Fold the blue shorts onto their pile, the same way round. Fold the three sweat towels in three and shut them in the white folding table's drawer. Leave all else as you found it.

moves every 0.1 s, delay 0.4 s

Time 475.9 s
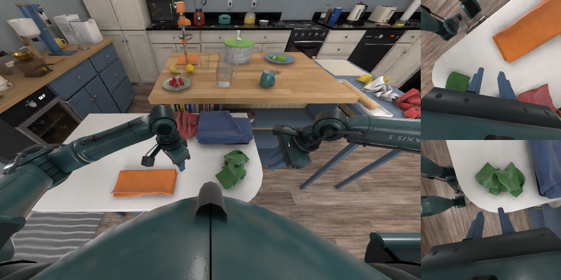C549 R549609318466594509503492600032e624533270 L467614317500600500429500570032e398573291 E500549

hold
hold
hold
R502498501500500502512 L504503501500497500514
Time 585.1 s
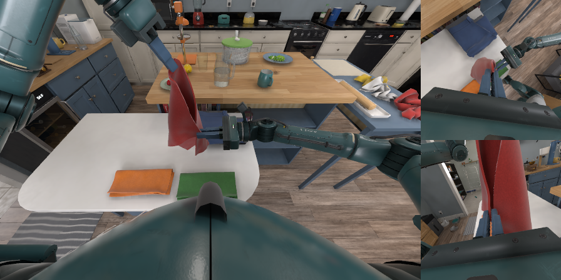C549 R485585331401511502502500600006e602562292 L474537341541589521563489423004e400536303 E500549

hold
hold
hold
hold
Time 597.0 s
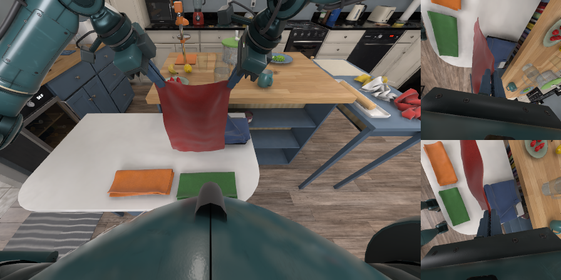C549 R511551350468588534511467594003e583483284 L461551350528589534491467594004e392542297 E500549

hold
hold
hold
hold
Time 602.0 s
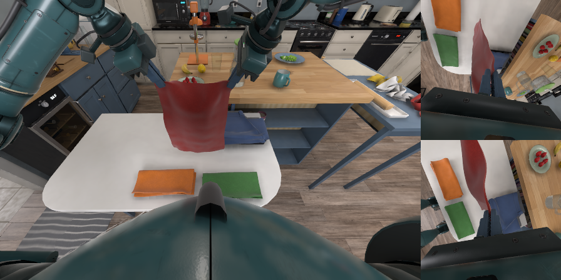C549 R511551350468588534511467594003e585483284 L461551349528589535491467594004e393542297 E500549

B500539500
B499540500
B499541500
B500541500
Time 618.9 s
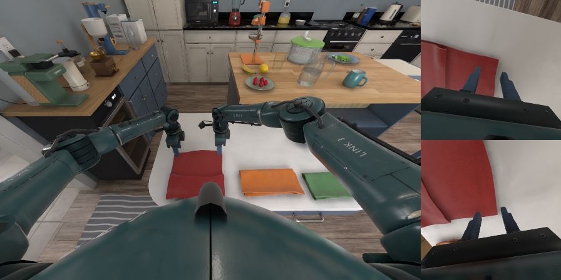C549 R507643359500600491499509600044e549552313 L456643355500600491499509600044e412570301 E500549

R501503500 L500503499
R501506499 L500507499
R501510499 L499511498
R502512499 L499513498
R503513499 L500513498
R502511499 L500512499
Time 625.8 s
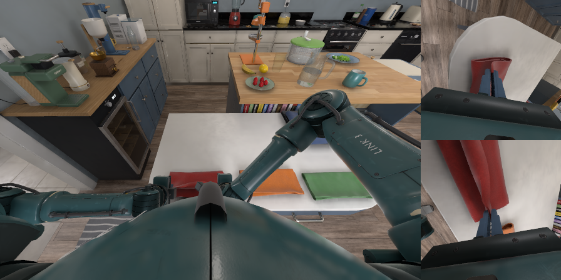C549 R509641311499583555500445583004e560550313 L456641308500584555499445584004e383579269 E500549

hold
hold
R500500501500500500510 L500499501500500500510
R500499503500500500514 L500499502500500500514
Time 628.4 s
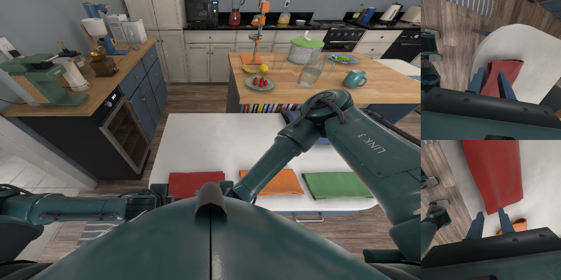C549 R510638299499593538500462593032e564545313 L455638296500593538499462593032e381575270 E500549

R506479499497500500500e510478497 L497479500497500501500
R506482500 L497482501498500501500
R504487501499500499500 L498487501498500500500
R503492500499500499500 L499491501
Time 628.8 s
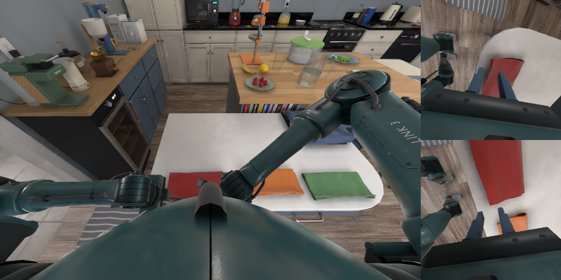C549 R511629297499597524499476597032e569537313 L455629294500597524499476597032e380571272 E500549

R501496500 L499496500
hold
L500500500
hold
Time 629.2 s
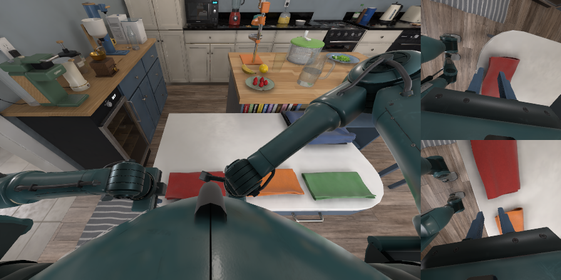C549 R514622297499598522499478598032e573530311 L453621294500598521499479598032e379567274 E500549

hold
B499499500
B498496500
B496492500
B494488500
B493485500
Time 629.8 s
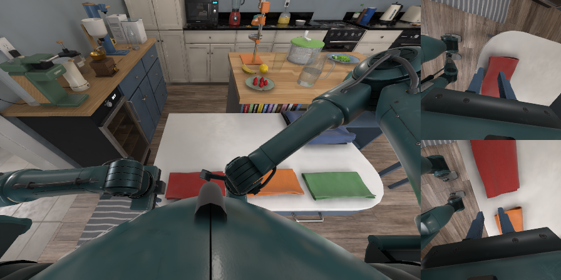C549 R514621297500598521499479598032e574529311 L453620295500598521499479598032e379567274 E500549

B491482500
B490480500
B488477500
B487474500
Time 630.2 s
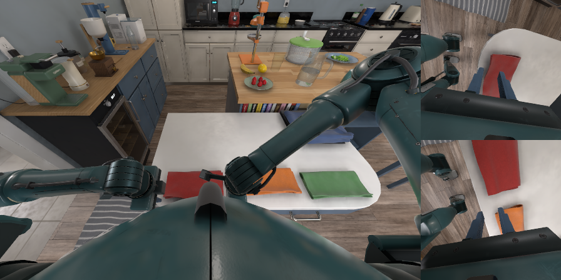C549 R514621297500598521499479598032e574529311 L453620294500598521499479598032e379567274 E500549

B485471500
B484469501
B483467501
B483465500
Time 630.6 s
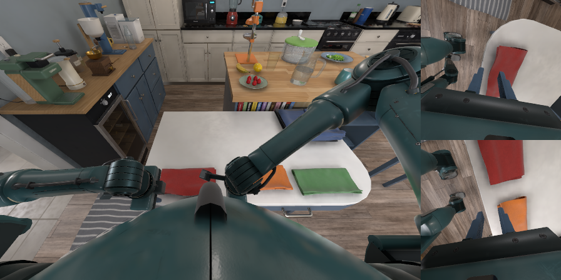C549 R514621297500598521499479598032e574529311 L453620295500598521499479598032e379567274 E500549

B482464500
B481462500
B480461500
B480460500
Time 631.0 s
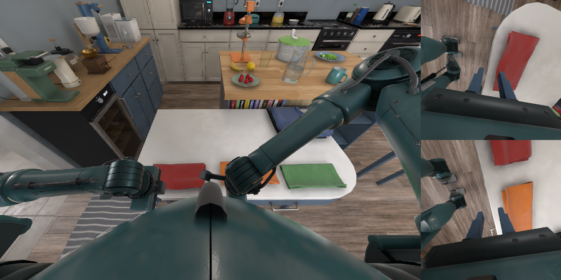C549 R514621297500598521499479598032e574529311 L453620295500598521499479598032e379567274 E500549

B479460500
B479460501
B479459501
B480459500
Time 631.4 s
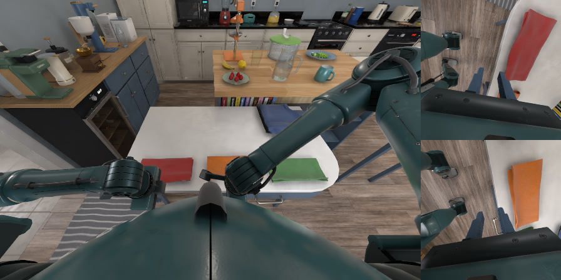C549 R514621297500598521499479598032e576529310 L453620295500598521499479598032e381567273 E500549

B480460500
B480461500
B480461500
B481463500
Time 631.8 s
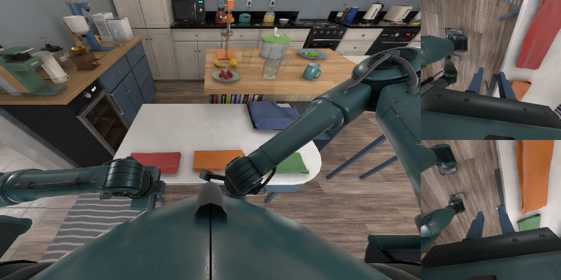C549 R514621297500598521499479598032e576529310 L453620295500598521499479598032e381567273 E500549

B482465500
B484467500
B485469500
B485470501
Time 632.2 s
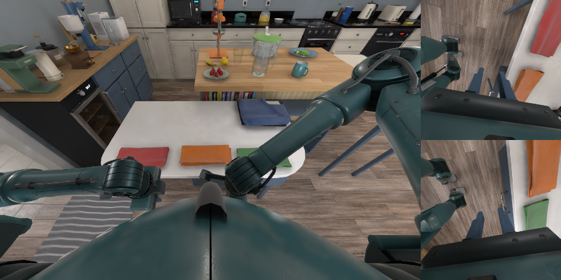C549 R514621297500598521499479598032e576529310 L453620295500598521499479598032e381567273 E500549

B486473501
B487475500
B489479500
B491481500
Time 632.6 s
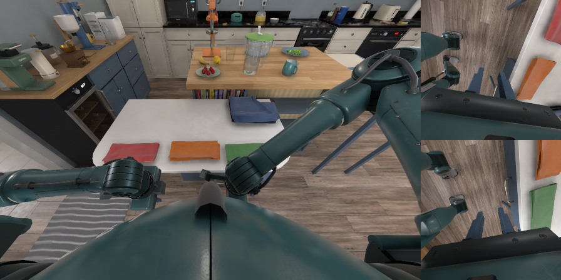C549 R514621297500598521499479598032e575529310 L453620294500598521499479598032e380567273 E500549

B493485500
B494488500
B495492500
B497494500
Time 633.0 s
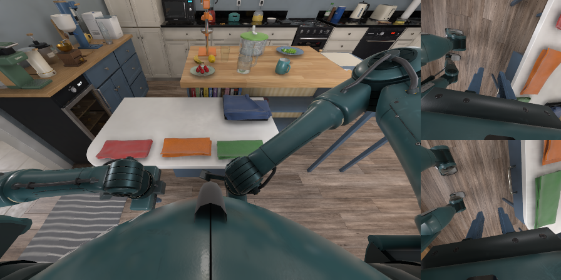C549 R514621297500598521499479598032e574529311 L453620295500598521499479598032e379567274 E500549

R500500500
hold
hold
hold
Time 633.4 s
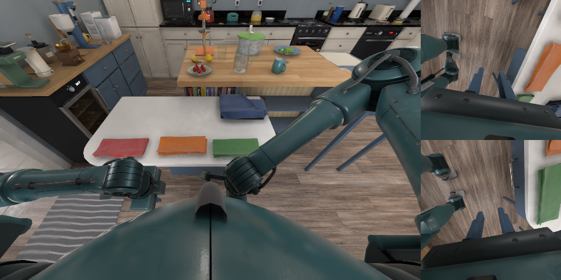C549 R514621297500598521499479598032e574529311 L453620295500598521499479598032e379567274 E500549

hold
hold
R500502500 L500502500
R500509500e500509500 L500509500e500509500
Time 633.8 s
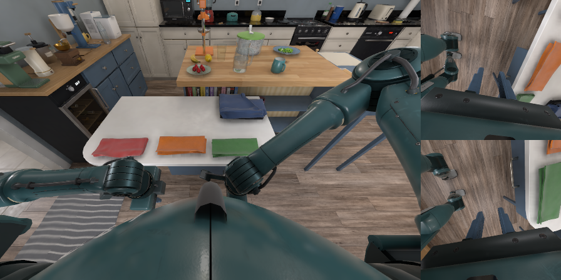C549 R514621297500598521499479598032e574529311 L453620295500598521499479598032e379567274 E500549

R500518500e500518500 L500518500e500518500
R500524500e500524500 L500524500e500523500
R500526500e499525500 L500526500e500524499
R500525500e499525500 L500525500e500523499
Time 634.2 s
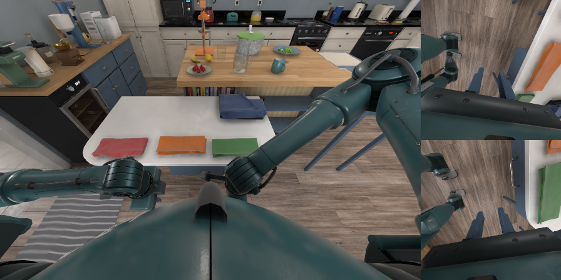C549 R514621297500598521499479598032e574529311 L453621295500598521499479598032e379567274 E500549

R500521500e500521500 L500520500e500521500
R500513500e501514499 L500513500e500517502
L500505500
hold
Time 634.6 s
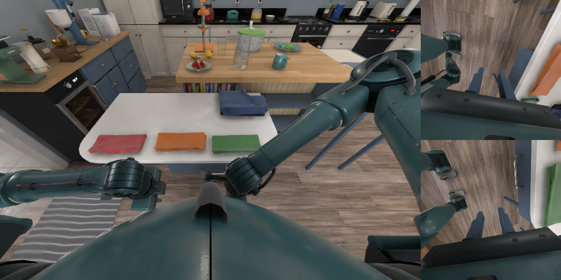C549 R514622297500598521499479598032e573531311 L453622294500598521499479598032e379569274 E500549

hold
hold
hold
R505498502500498500500 L505502504502500500504
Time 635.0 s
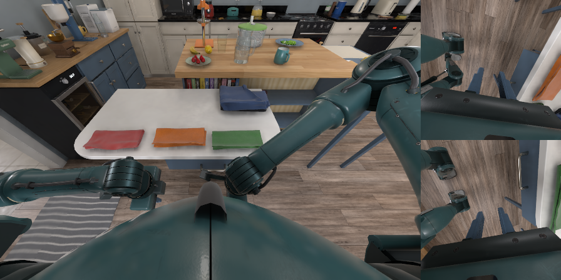C549 R514620297500598521499479598032e574528311 L453620294500598521499479598032e379567274 E500549

R512496503500495500500 L512505508505500500500
R519494505500492500500 L519507513508500500500
R523492506499490501500 L522509516510500500500
R526490507499489501500e543492480 L526510519511500500500
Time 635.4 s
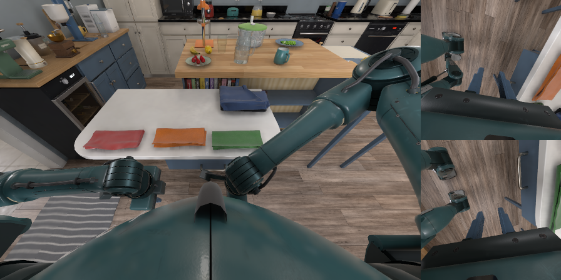C549 R515620297500598521498479598032e575528311 L454620295500598522499478598033e379567275 E500549

R528490508499488501500e549501474 L529511520512501500500
R529491508499487500500e550506470 L529511521513501500500
R528492508499487500500e544506468 L528513520513500500500
R524493508500488500500e536506470 L527514519513500500500
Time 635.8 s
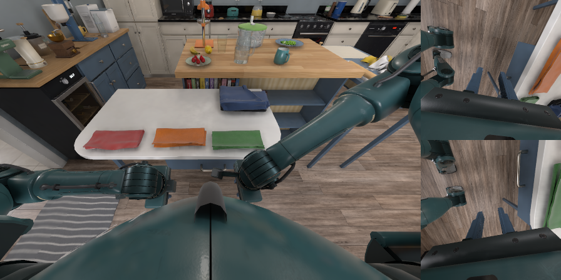C549 R524617299496598520485480597032e588524305 L463624301500594534499466594036e388574280 E500549

R523493508501488500500e533507469 L526516518513500500500
R523494509501487500500e531507468 L525519518512500500500
R522495509502487500500e526509469 L524520516512500500500
R520495510502487500500e522509471 L523522516512500500500
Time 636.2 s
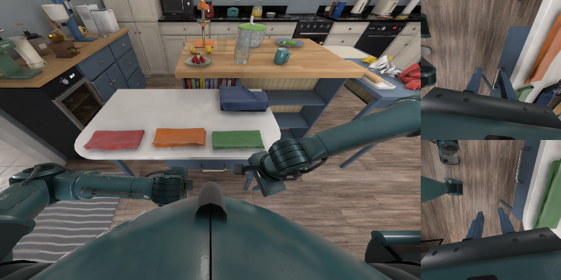C549 R534614302492598517470481593032e603526295 L473629309499587549499451587036e397580284 E500549

R519496509502488500500e517507474 L522522516512501499500
R518497509502488500500 L522523515512501499500
R518496509502488499500 L522522514512500500500
R516497507501489500500e509506481 L520521513511500500500
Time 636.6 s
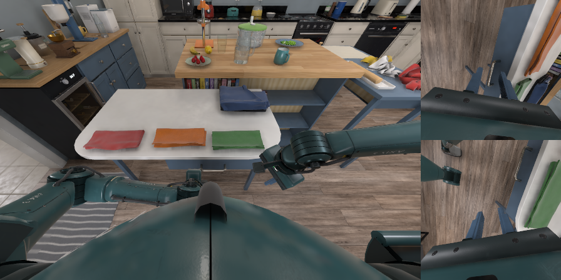C549 R543611306488598518454479586032e616529282 L484637316499577564500436577036e408587287 E500549

R514497506501490500500e508506483 L516518511509500500500
R510498505501493500500e507504487 L511512508506500500500
R506498504501495500500 L508508505504500500500
R503500502 L504504503
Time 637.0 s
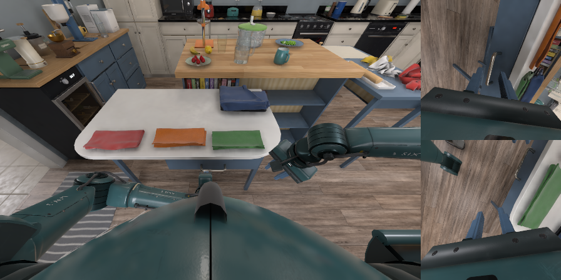C549 R551609310484597518438476575032e624531270 L494647323499563578500422563036e421594286 E500549

hold
L500500500
hold
L500500500500500500496
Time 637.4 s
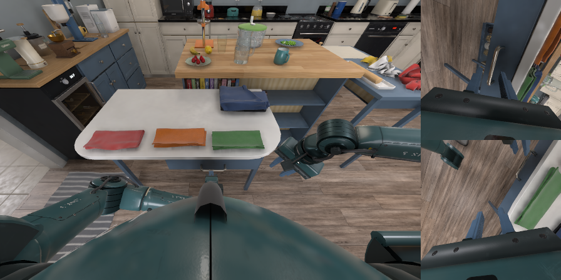C549 R554609311483597517432475569032e626533266 L498651326499558582500418558036e426596285 E500549

L500502503
L500504506
L501506509
L502507511
L501508514
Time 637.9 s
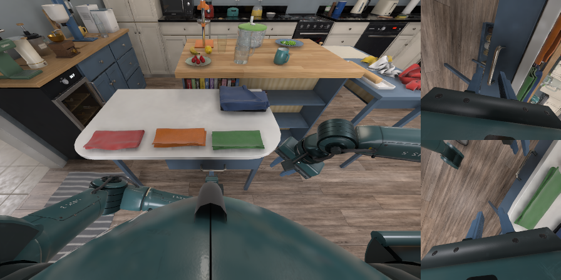C549 R554609311483597517432475570032e626533266 L498651326500558582500418558032e426596285 E500549

L501509515
L501509515
L502509514
L502508512
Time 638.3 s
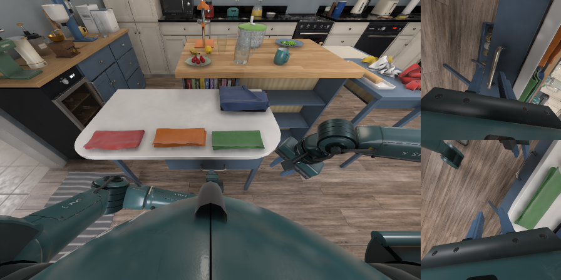C549 R554609311483597517432475570032e626533266 L498654330499558582500418558032e427596285 E500549

L501507511
L500505508
L500504506
hold
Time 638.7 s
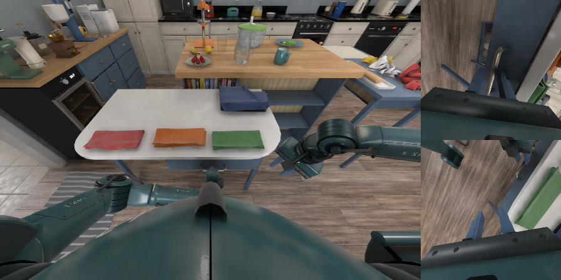C549 R554609311483597517432475570032e626533266 L499658336499558582500418558032e430596286 E500549

hold
hold
L500500500500500500468
L500500500
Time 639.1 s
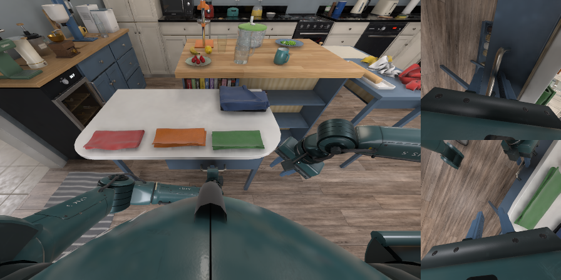C549 R554609311483597517432475570032e626533266 L499660339499558582500418558032e431596286 E500549

hold
hold
hold
hold
hold
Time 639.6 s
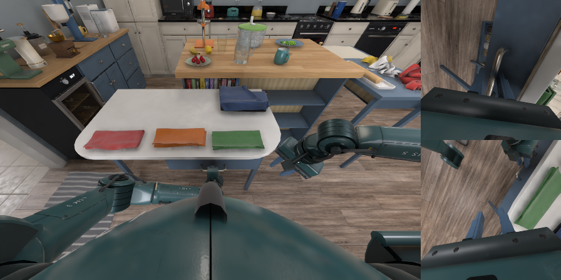C549 R554609311483597517432475570032e626533266 L499660340499558582500418558018e431596286 E500549

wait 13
L500503496e500499502
L500503494
L500502494
L500502494
L500502491
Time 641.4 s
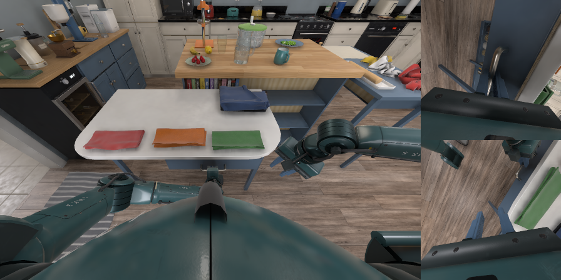C549 R554609311483597517432475570032e626533266 L499659340499557582500418557012e431596287 E500549

L500502487
L500502482
L500502479
L500502476
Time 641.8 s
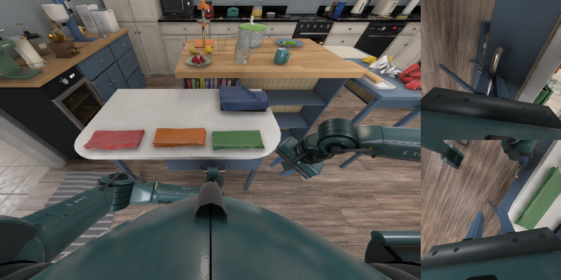C549 R554609311483597517432475570032e626533266 L499659338499557582500418557012e431595287 E500549

L500502474
L500502473
L500502473e499504493
L500502473e500504494
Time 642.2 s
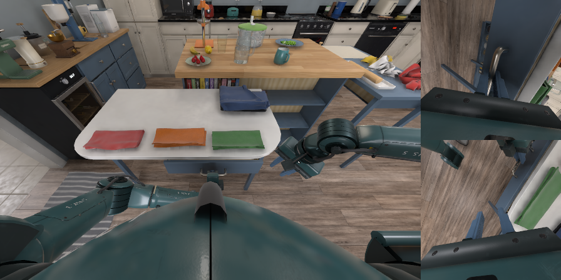C549 R554609311483597517432475570032e626533266 L499659332499557582499418557012e430597284 E500549

L500502474
L500502474
L500502473
L500502473
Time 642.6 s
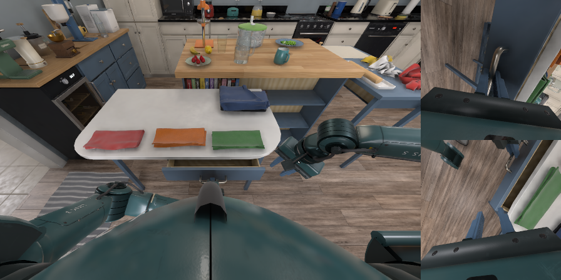C549 R554609311483597517432475570032e626533266 L499659323499557582499418557012e429599282 E500549

L500502473
L500502475
L500502482
L500503490
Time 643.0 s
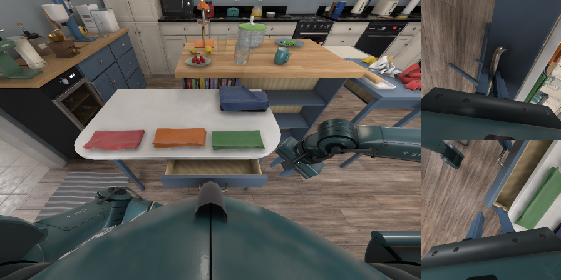C549 R554609311483597517432475570032e626533266 L499659312500557582499418557012e429602277 E500549

hold
hold
L500503497495501501500
L500503496491501501500e496496506
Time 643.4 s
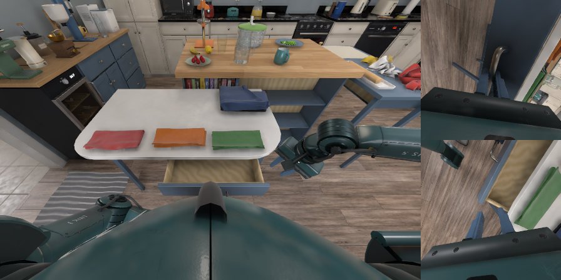C549 R554609311483597517432475570032e626533266 L499659304500557582499418557012e429604275 E500549

L500503495487501501500
L500504494485501501500
L500504491485501501500
L500503488485501501500
